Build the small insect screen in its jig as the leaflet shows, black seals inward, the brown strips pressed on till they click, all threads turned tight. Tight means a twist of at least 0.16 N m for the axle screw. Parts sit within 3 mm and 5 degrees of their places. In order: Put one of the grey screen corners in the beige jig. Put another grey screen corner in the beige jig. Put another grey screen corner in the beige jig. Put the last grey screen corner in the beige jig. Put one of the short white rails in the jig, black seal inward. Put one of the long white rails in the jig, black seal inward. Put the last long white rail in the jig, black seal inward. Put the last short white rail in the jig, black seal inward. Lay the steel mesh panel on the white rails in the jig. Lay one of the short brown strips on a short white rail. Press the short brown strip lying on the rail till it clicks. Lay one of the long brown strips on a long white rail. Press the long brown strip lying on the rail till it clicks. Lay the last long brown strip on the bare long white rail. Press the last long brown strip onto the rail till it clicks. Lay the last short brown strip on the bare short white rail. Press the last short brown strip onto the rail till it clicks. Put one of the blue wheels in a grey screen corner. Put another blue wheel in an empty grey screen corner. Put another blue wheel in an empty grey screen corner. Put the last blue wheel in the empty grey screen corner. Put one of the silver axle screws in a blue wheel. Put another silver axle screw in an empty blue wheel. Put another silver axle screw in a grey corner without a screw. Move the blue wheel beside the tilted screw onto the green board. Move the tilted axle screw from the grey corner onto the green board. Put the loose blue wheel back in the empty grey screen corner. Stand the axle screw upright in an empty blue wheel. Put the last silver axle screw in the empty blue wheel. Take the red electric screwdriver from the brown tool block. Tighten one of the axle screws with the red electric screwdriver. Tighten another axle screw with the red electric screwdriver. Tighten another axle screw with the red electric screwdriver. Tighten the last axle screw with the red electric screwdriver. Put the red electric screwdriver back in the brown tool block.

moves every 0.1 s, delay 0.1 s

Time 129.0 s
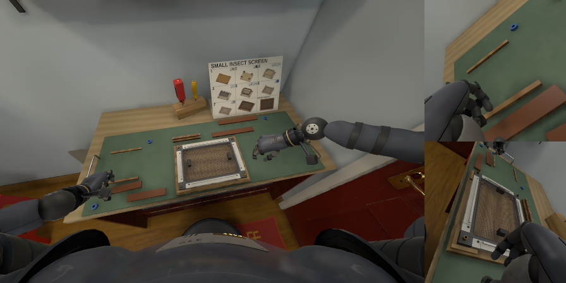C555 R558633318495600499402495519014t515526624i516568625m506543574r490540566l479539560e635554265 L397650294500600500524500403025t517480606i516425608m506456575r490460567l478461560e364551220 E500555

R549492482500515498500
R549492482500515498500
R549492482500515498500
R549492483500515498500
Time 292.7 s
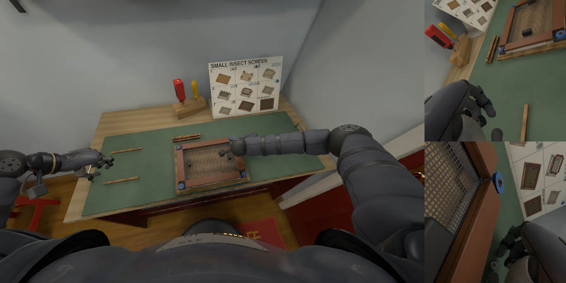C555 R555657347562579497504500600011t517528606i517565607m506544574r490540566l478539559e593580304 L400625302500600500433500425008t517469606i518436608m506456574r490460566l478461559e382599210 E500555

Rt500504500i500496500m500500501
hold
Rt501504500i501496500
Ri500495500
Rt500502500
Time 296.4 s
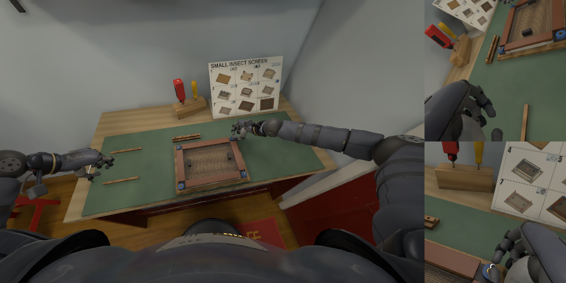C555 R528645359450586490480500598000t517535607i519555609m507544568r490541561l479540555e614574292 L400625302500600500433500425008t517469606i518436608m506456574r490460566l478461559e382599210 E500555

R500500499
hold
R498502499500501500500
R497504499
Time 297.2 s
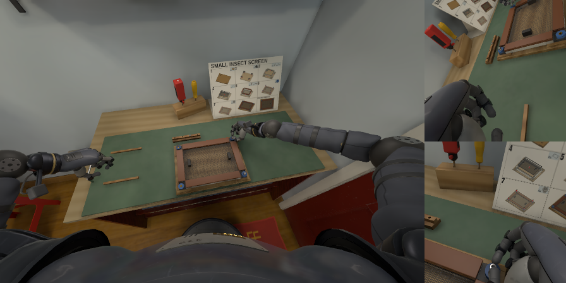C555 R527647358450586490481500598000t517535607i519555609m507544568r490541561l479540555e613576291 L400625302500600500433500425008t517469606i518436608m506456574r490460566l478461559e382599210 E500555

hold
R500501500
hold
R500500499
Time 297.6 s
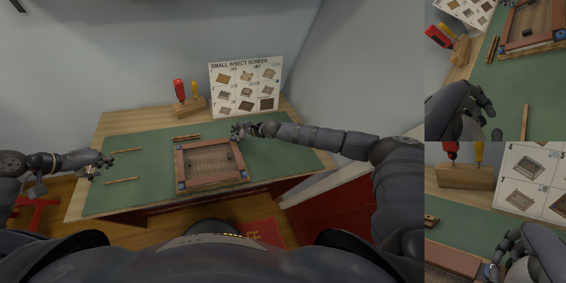C555 R527648359450586490481500598000t517535607i519555609m507544568r490541561l479540555e613576292 L400625302500600500433500425008t517469606i518436608m506456574r490460566l478461559e382599210 E500555

R500500499
R500501500
R500501500
hold
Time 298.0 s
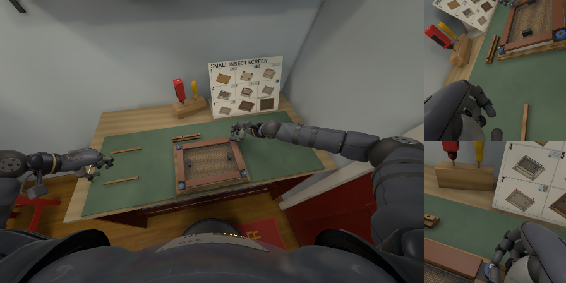C555 R527648359450586491481500598000t517535607i519555609m507544568r490541561l479540555e613577292 L400625302500600500433500425008t517469606i518436608m506456574r490460566l478461559e382599210 E500555

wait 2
Rt500502499i500498499
Rt500499500i500499500
Rt500498500i500502500
Rt500497500i500503500
Rt500495500i499507500m500500501r500500501
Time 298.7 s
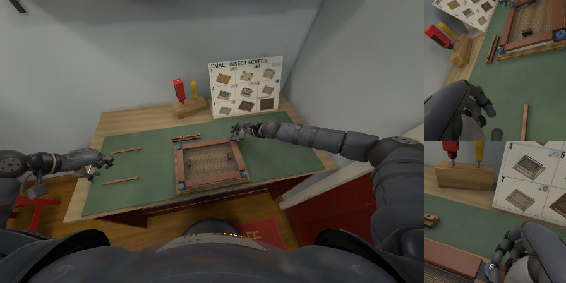C555 R527648359450586490481500598000t517534607i519555609m507544568r490541561l479540555e613577292 L400625302500600500433500425008t517469606i518436608m506456574r490460566l478461559e382599210 E500555

Rt500497500i499508500m500500503r500500502l500500502
Rt500499500i499505499m500500504r500499503l500499503
Rm500500504r500499503
R499496500500499499500r500500502l500499502
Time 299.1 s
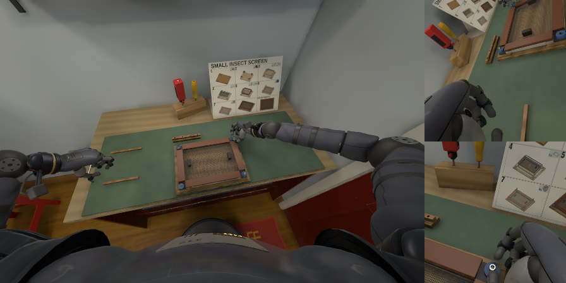C555 R527648359450586490481500598008t517530607i518563608m507544572r490540563l478540557e613577292 L400625302500600500433500425008t517469606i518436608m506456574r490460566l478461559e382599210 E500555

R497487500500499498500m500500502r500500502
R487484501501497496500l501500501e495490509
R473489503502495493500e483494518
R460495505502494490500e471499525
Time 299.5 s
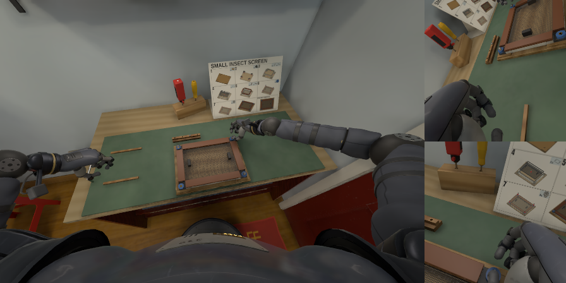C555 R523643359455589490478500597007t517530607i518563608m507544574r490540565l479539559e609574296 L400625302500600500433500425008t517469606i518436608m506456574r490460566l478461559e382599211 E500555

R453498506503493489500e463501528
R451499505504492489500e458500528
R451500504504492488500
R451499505504492488500
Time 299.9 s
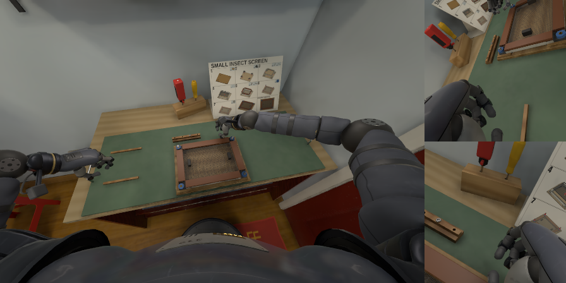C555 R503642361471595490467500594007t517530607i518563608m507544574r490540566l479539559e591574308 L400625302500600500433500425008t517469606i518436608m506456574r490460566l478461559e382599210 E500555

R451499505505492489500
R452500505505492489500e447495516
R453502504505493489500e444494513
R459506503506493491500e451499507
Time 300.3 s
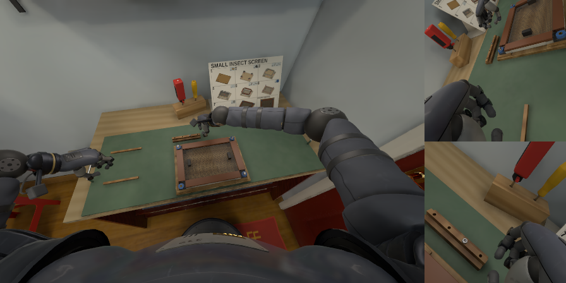C555 R485643363487599493457500590007t517530607i518563608m507544574r490540566l479539559e574573314 L400625302500600500433500425008t517469606i518436608m506456574r490460566l478461559e382599210 E500555

R470515502505494492500
R483516501503496494500
R494508500502498498500
hold
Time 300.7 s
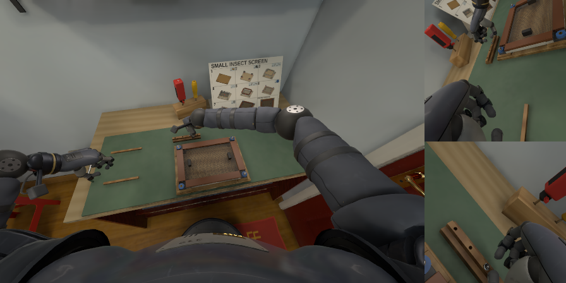C555 R471648364500600499449501586007t517530607i518563608m507544574r490540566l479539559e556574315 L400625302500600500433500425008t517469606i518436608m506456574r490460566l478461559e383599210 E500555

hold
hold
R500505501t500498500i499502500
R500511501
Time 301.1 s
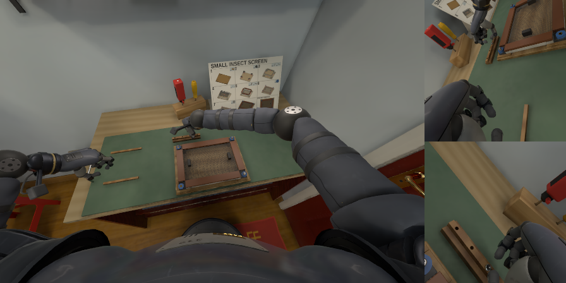C555 R471648365500600500448500586008t517530607i518563608m507544574r490540566l479539559e555575315 L400625302500600500433500425008t517469606i518436608m506456574r490460566l478461559e382599210 E500555

R500511500
R500508500
hold
hold
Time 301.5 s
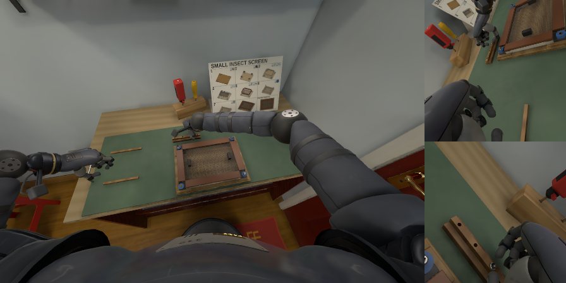C555 R471653365500600500449500586010t517529607i517565608m507544574r490540566l479539559e555577314 L400625302500600500433500425008t517469606i518436608m506456574r490460566l478461559e382599210 E500555

R500500500
hold
Rt501505500i501496500
Ri501495500
Ri500495500
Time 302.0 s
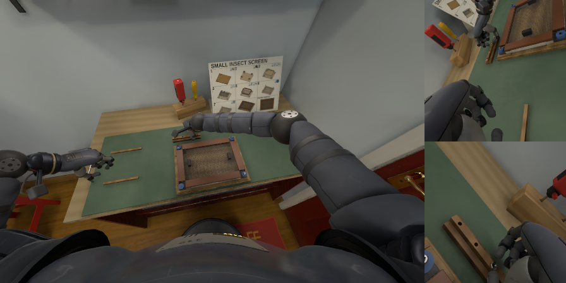C555 R471653365500600500449500586005t518532607i518562608m507544574r490540566l479539559e555577314 L400625302500600500433500425008t517469606i518436608m506456574r490460566l478461559e382599210 E500555

Ri501495500
Rt500501500i501495500
Rt500502500i501495500
Rt500503500i500499500
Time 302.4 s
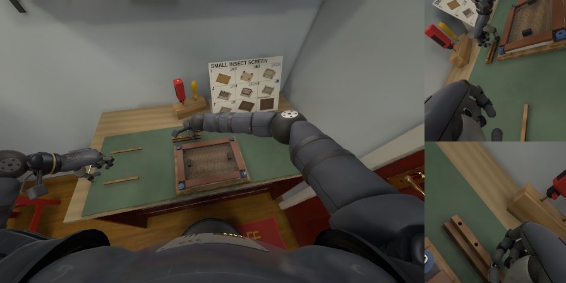C555 R471653365500600500449500586001t518534607i519558609m507544574r490540566l479539559e555577314 L400625302500600500433500425008t517469606i518436608m506456574r490460566l478461559e382599210 E500555

Rt500503499
Rt500500499i500497498
Ri501496498m500500498r500500498l500500498
Rt500499499m500500497r500500497
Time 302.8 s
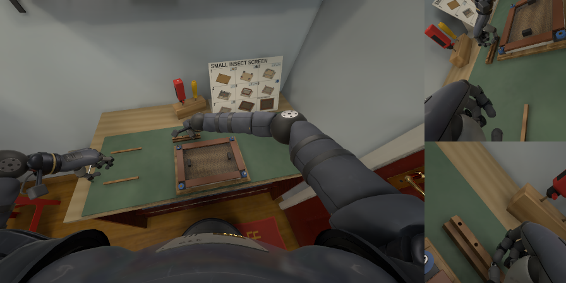C555 R471653365500600500449500586000t518535606i519557609m507544574r490540565l479539559e555577314 L400625302500600500433500425008t517469606i518436608m506456574r490460566l478461559e382599210 E500555

Rt500500499m500500497l500500497
R500499499i500496498m500500497r500501498
R500496498m500500497r499501498l500501498
R500491498
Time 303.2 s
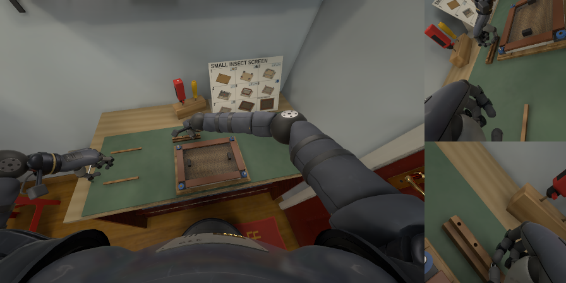C555 R471652365500600500449500586000t518535606i519556608m507544570r490541562l479540556e555577314 L400625302500600500433500425008t517469606i518436608m506456574r490460566l478461559e382599210 E500555

R500486498t500502500
R500483496500499500500r500500499
R500482486500498500500i500499500e509487504
R500486481t500504501i500498501m499500506r500499505l500499505
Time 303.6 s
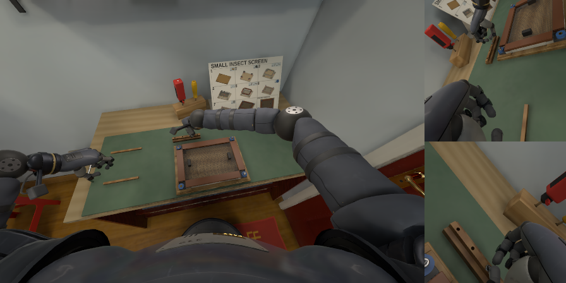C555 R471646362500600500447500585000t518536606i519553607m507544568r490541561l478540555e558573316 L400625302500600500433500425008t517469606i518436608m506456574r490460566l478461559e382599210 E500555

hold
Rt500504501
Rt500504500
R501500500t500502498i501497498m500500499r500500499l501500499 Lt500502500i500499499
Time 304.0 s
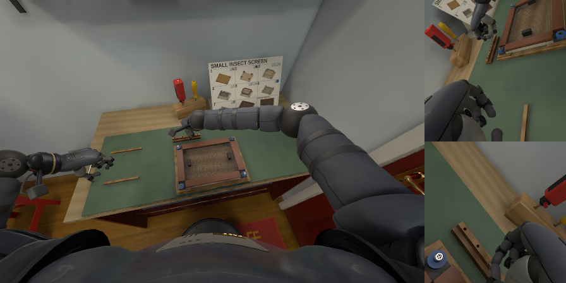C555 R471644359500600500447500585000t518540607i519553608m506543574r490540566l478539560e559572316 L400625302500600500433500425008t517469606i518436608m506456574r490460566l478461559e382599210 E500555

R513497496500501500500t500502498i501496498m500500497r500500497l501500497 L511502509500503500500
R529492491500502500500 L525506521500506500500i500499500
R541491488500502500500m500500497r500500497l500500497 L534508530500508500500
R548493486500502500500m500500497r500501498l500501498e546491494 L539508533500509500500
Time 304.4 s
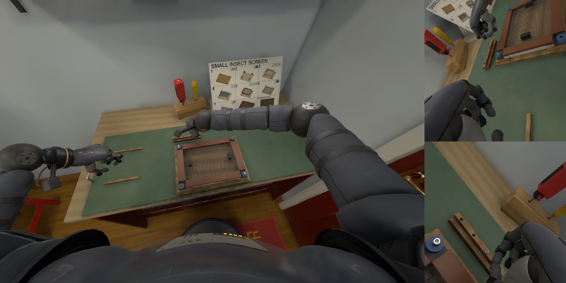C555 R482641356500600501449499586000t518540606i520551608m506543571r490540563l479539557e571570315 L409628310500600500428500431011t517471606i518435608m506456574r490460566l478461559e379598220 E500555

R550494483500502500500r500501498e549490490 L540508534500510500500
R549494482499503500500e548492486 L539509535501510500500e502508549
R548494482499503500500r500501499e546493483 L539509535501510500500e513517550
R548494482499502500500t500502499i500498499e545492480 L541509535501510499500
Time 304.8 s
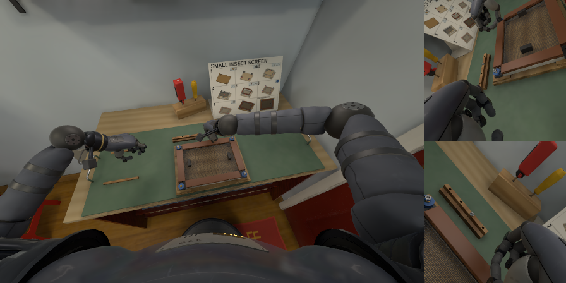C555 R504639348499600501453499588000t518540606i520551608m506543569r490541561l478540555e592567309 L426632325499600499418499443011t517471606i518435608m506456574r490460566l478461559e379600242 E500555

R549494481499502499500e544491477 L541509535501510499500
R549494481499503499500l500500499e543492473 L540509534501510500500
R547494481500503500500t500501499e541491470 L540508534501510500500
R547494480500502500500 L540509534500510500500
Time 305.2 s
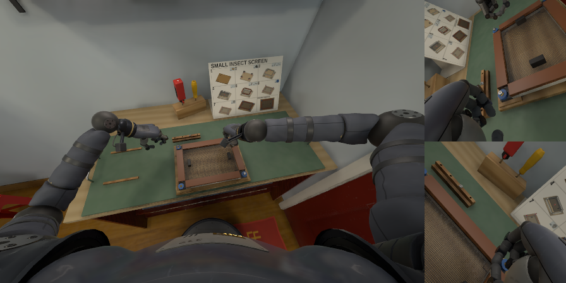C555 R525636340500600501456499590000t517540606i519551608m506543568r490541561l478540555e611563297 L444636340500600500410500456011t517471606i518435608m506456574r490460566l478461559e391608263 E500555

R547494480499502500500 L540509534500509500500
R548494480499503500500i500499499 L539509534501509500500
R547494479 L539509534501510499500
R547494479500502499500e530487452 L538510533501510499500
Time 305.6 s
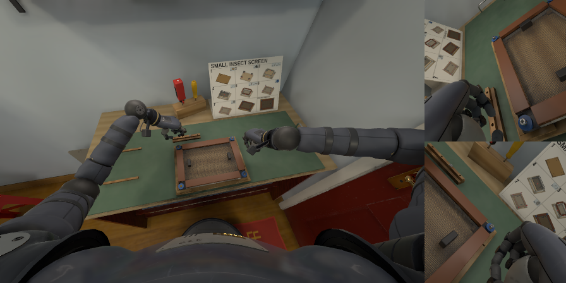C555 R546633331499600500459500591000t517539606i519551608m506543568r490541561l478540555e628559278 L461640356500600499405500470011t517471606i518435608m506456574r490460566l478461559e407608281 E500555

R547494478500503499500 L531516527501509500500
R546494478499503500500 L522522519501507500500
R546494477499502500500 L511518510501504500500
R545494477500502500500 L503507503
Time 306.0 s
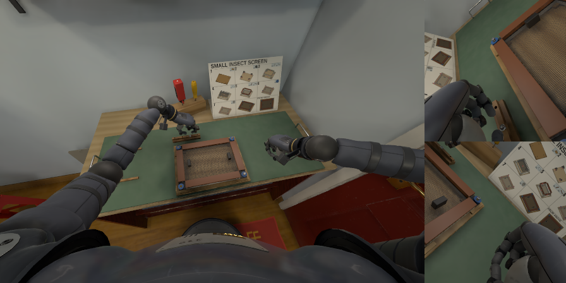C555 R564631322500600500463500593000t517539606i519551607m506543568r490541561l478540555e636556260 L471648364500600499402500480011t517471606i518435608m506456574r490460566l478461559e417607290 E500555

R545494477500503500500
R546493476500503500500
R546494476500503499500e496494440
R545495476499502499500t500502499e494496445
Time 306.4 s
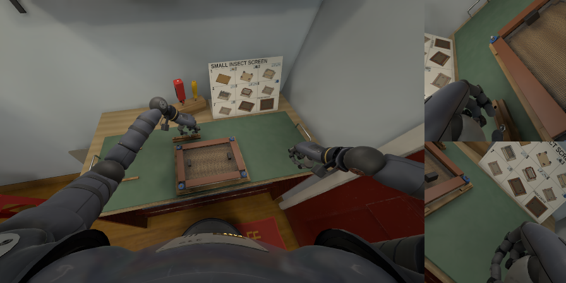C555 R587628311500600501467499595000t517539606i519551607m506543568r490541561l478540555e639551227 L471648365500600500402500481011t517471606i518435608m506456574r490460566l478461559e419607291 E500555

R540495479499502500500i500498499
R534495481500502500500 L500500500
R522497487
R509499495
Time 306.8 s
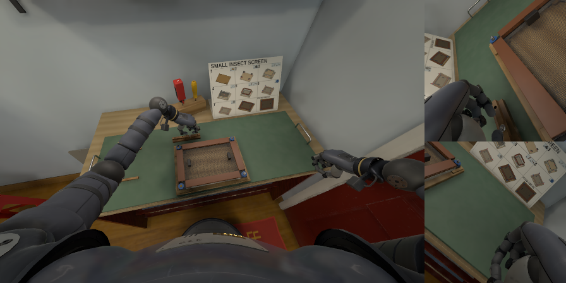C555 R602626303500600500470500595000t517539606i519551607m506543568r490541561l478540555e636548210 L471648365500600500402500481011t517471606i518435608m506456574r490460566l478461559e419607291 E500555

hold
R500500501
hold
L500504500
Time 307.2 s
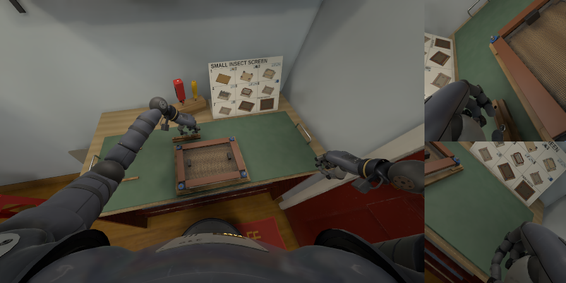C555 R602626303500600500470500595000t517539606i519551607m506543568r490541561l478540555e636548210 L471649365500600500402500481011t517471606i518435608m506456574r490460566l478461559e419607290 E500555

L499509501
L499511501
L500509500
L500505500
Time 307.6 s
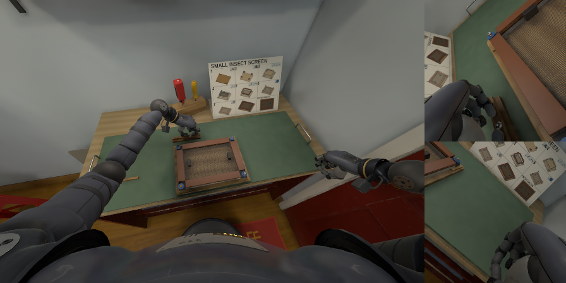C555 R602626303500600500470500595000t517539606i519551607m506543568r490541561l478540555e636548210 L471653365500600500402500481011t517471606i518435608m506456574r490460566l478461559e419607290 E500555

hold
L500500500
hold
Lt500499500i500502500
Lt500495500i500505500
hold
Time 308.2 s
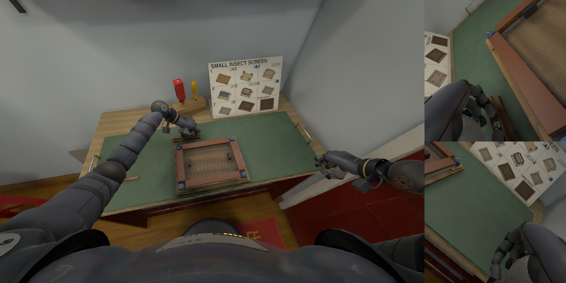C555 R602626303500600500470500595000t517539606i519551607m506543568r490541561l478540555e636548210 L471653365500600500402500481010t517471606i518436608m506456574r490460566l478461559e420608290 E500555

Li500505500
Lt500498500i501505500
Li501505500
Lt500498500i501505500
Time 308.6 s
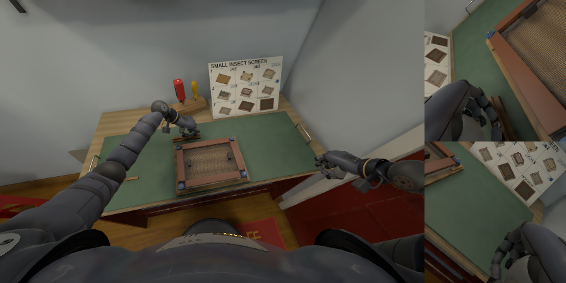C555 R602626303500600500470500595000t517539606i519551607m506543568r490541561l478540555e636548210 L471653365500600500402500481002t517466606i519442608m506456574r490460566l478461559e420608290 E500555

Lt500497500i500505500
Lt500501500i500501500
Lt500499499i500502498m500500499r500500499l500500499
Lm500500497r500500498l500500498
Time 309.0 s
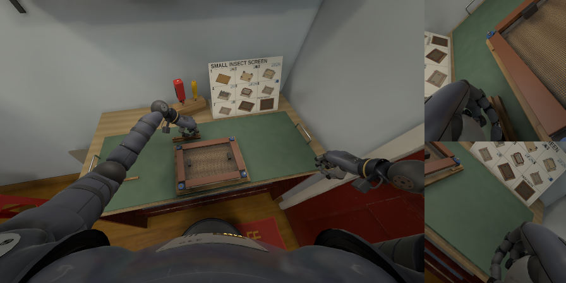C555 R602626303500600500470500595000t517539606i519551607m506543568r490541561l478540555e636548210 L471653365500600500402500481000t517466606i519445608m506456574r490460565l478461559e420607290 E500555

Lt500497499i500503499r500500497l501500497
Lt501497499m500500497
L500497500m500500497r500499498l500499498
L500494500
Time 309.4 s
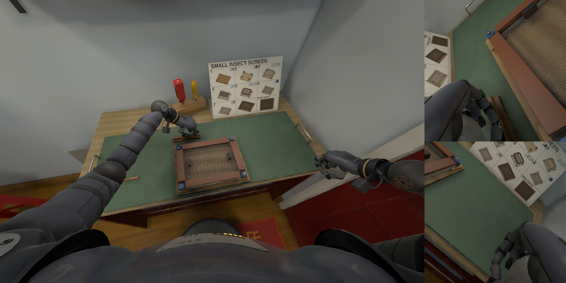C555 R602626303500600500470500595000t517539606i519551607m506543568r490541561l478540555e636548210 L471653365500600500402500481000t517466606i519445608m506456570r490460563l479461556e420607290 E500555

L500489499500501500500
L500484497500503500500
L500482488500505500500
L499483477500506500500
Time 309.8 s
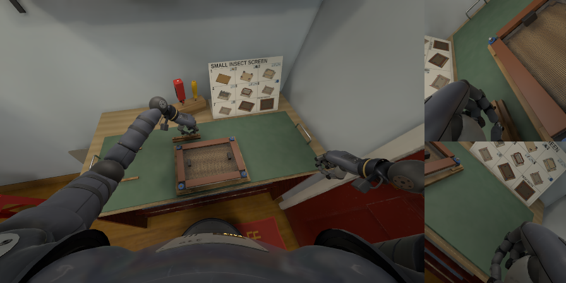C555 R602626303500600500470500595000t517539606i519551607m506543568r490541561l478540555e636548210 L471646363500600500401500485000t518466606i519445608m506456569r490459562l478460555e417606290 E500555

L498488464499508500500
L498493454499510500500e482512476
L498498449500511500500
L499500448500511499500
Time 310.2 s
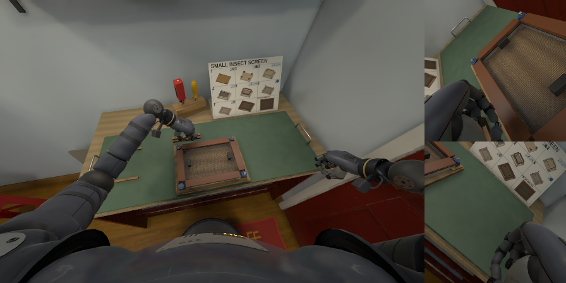C555 R602625303500600500470500595000t517539606i519551607m506543568r490541561l478540555e636548210 L471642344500600501400500499000t518466606i519445608m506456569r490459562l478460555e409610280 E500555

L499500448499511499500
L498500448499511500500
L498500448499511500500
L499501447499511500500
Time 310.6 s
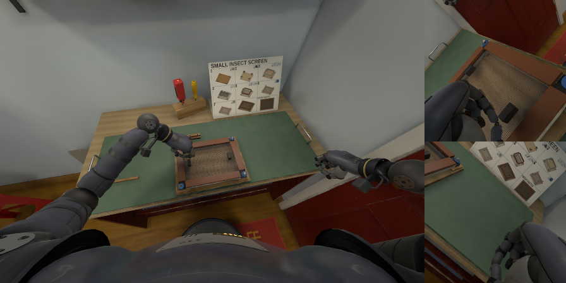C555 R602625303500600500470500595000t517539606i519551607m506543568r490541561l478540555e636548210 L470642324500600501401500513000t518466606i519445608m506456569r490459562l478460555e402612271 E500555

L499501449499510500500
L498500453499509500500
L498503463499508500500e491500479
L499508474499506500500
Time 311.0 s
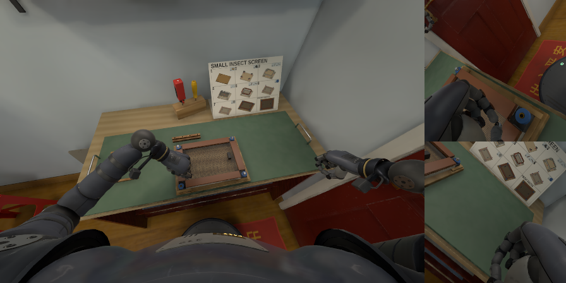C555 R602625303500600500470500595000t517539606i519551607m506543568r490541561l478540555e636548210 L469643301500600500404500529000t518466606i519445608m506456569r490459562l478460555e394612257 E500555

L500508486
L500504496500501500500
L500501500
hold
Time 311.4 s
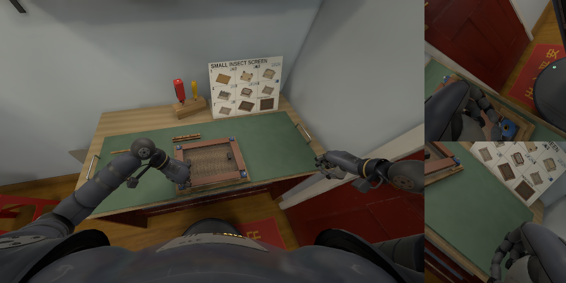C555 R602626303500600500470500595000t517539606i519551607m506543568r490541561l478540555e636548210 L469645297500600500405500532000t518466606i519445608m506456569r490459562l478460555e393613254 E500555

hold
L499502499
L498504497
L498505497
L499503498
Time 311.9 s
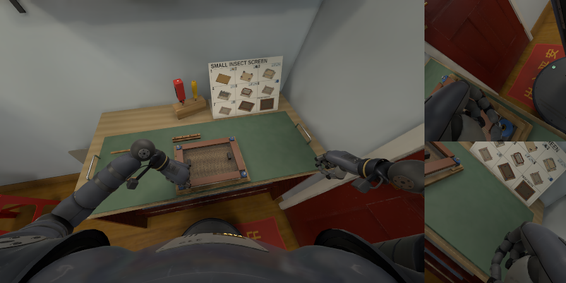C555 R602626303500600500470500595000t517539606i519551607m506543568r490541561l478540555e636548210 L469647296500600500405500532000t518466606i519445608m506456569r490459562l478460555e393612253 E500555

L500502500
L501502501
L502502500
hold
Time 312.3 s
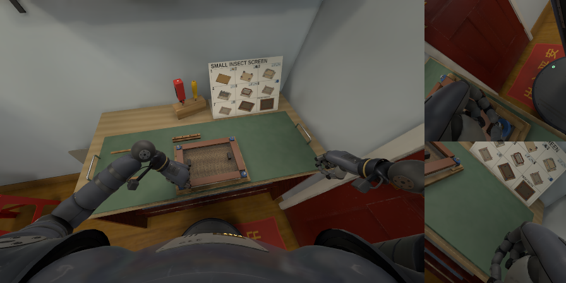C555 R602626303500600500470500595000t517539606i519551607m506543568r490541561l478540555e636548210 L469648296500600500405500532000t518466606i519445608m506456569r490459562l478460555e393613253 E500555

L500500500
L499500500
hold
L500501500
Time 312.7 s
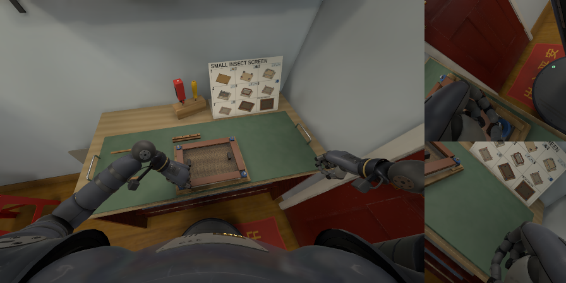C555 R602626303500600500470500595000t517539606i519551607m506543568r490541561l478540555e636548210 L469648296500600500405500532000t518466606i519445608m506456569r490459562l478460555e393613253 E500555

hold
Lt499497499r499500499
hold
hold
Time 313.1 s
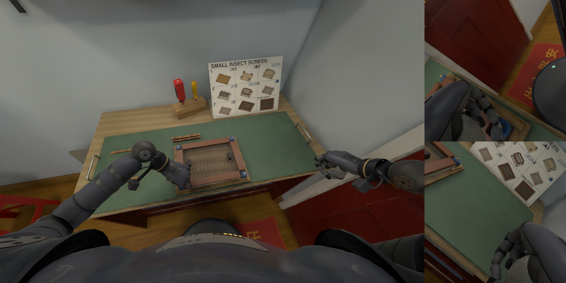C555 R602626303500600500470500595000t517539606i519551607m506543568r490541561l478540555e636548210 L469648296500600500405500532000t517466607i519445608m506456569r490459561l478460555e393613253 E500555

L500500500t500498499i500502499
Lt501500500i500501500
Lt501501500i500499500
Lt500503500i499497500
Lt500504500i500495500
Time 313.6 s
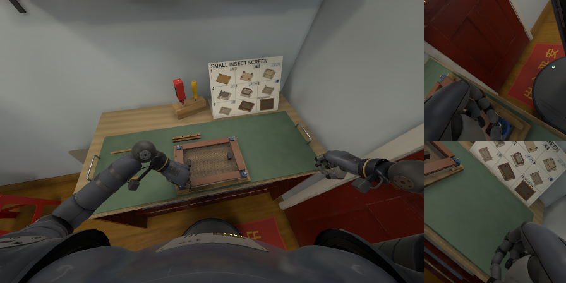C555 R602626303500600500470500595000t517539606i519551607m506543568r490541561l478540555e636548210 L469648296500600500405500532001t517466607i519445609m506456569r490459561l478460555e393613253 E500555

Lt500504500i499492500m500500502r500500502l500500502
Lt500501500m500501503r501501503
Li499496499m500501503
L499497500500499500500i500499499m500500502r500500502l500500502
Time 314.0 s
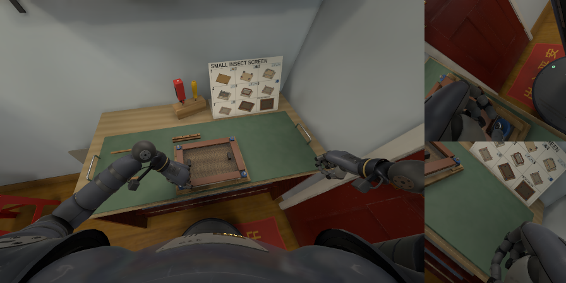C555 R602626303500600500470500595000t517539606i519551607m506543568r490541561l478540555e636548210 L469648296500600500405500532008t517470607i518438609m506457570r490460563l478460557e393613253 E500555

L497489500500496500500m500500502r500500502l501501502
L492483500500492500500l501501502
L483484501500487500500m500499502
L475488502500483500500
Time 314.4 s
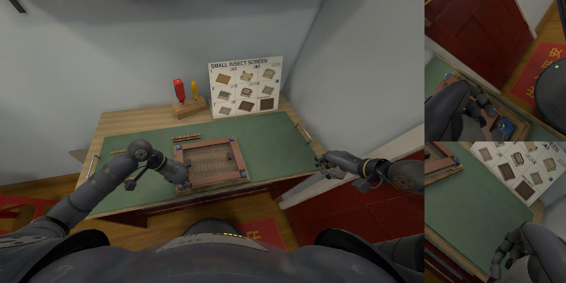C555 R602626303500600500470500595000t517539606i519551607m506543568r490541561l478540555e636548210 L467644296500600500403500526008t517470607i518437608m506457573r490460565l479461559e391611252 E500555

L472491502500482500500
L472493502500482500500
L472494502500482500500
L472494503500482500500
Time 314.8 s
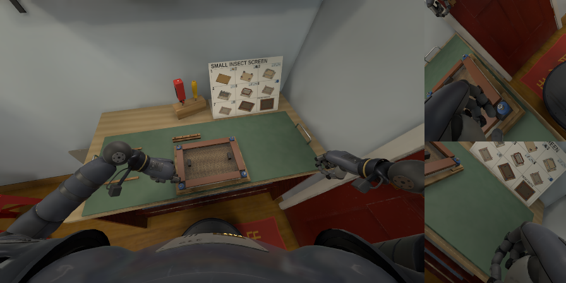C555 R602626303500600500470500595000t517539606i519551607m506543568r490541561l478540555e636548210 L455639297500600500400500496008t517470607i518437608m506456574r490460566l479461559e379601239 E500555

L472493503500482500500
L472493502500482500500e488480474
L472493502500482500500e492483474
L472493502500482500500
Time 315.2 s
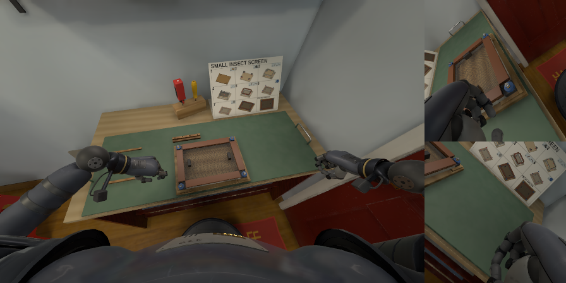C555 R602626303500600500470500595000t517539606i519551607m506543568r490541561l478540555e636548210 L444636298500600500404500472008t517470607i518437608m506456574r490460566l479461559e374594230 E500555

L472493502500482500500
L472494502500482501500
L472494502500482501500
L472493502500482500500
